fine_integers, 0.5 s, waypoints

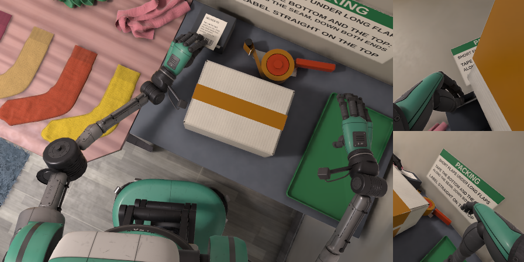R 448 -508 190, 42 3 -91, 91 7 42, 96, tips 15 -23 117, 21 116 118, 4 117 119, -12 118 116, -28 112 97. L 679 -109 96, 66 -59 -46, -46 16 -87, 0, tips 15 -40 125, 21 -54 125, 4 -55 125, -13 -55 121, -27 -51 109. Base. Camera 269 -131 1199, 12 2 -99, 8 -100 -1
44807,-50797,19037,19151,20596,4562,9600,1495,-2295,11740,2086,11599,11770,418,11689,11888,-1216,11763,11568,-2769,11205,9671,67851,-10943,9572,-11934,21171,-14051,0,1482,-4034,12463,2102,-5386,12514,374,-5462,12518,-1253,-5495,12150,-2732,-5139,10946,0,0,0

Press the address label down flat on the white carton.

44747,-50772,19031,19135,20612,4516,9600,1496,-2312,11732,2090,11588,11776,417,11735,11841,-1222,11761,11573,-2863,11464,9500,67811,-10902,13809,-11747,21248,-13994,0,1528,-4237,12416,2102,-5188,12414,385,-5372,12509,-1208,-5500,12188,-2731,-5105,10943,7,4,5
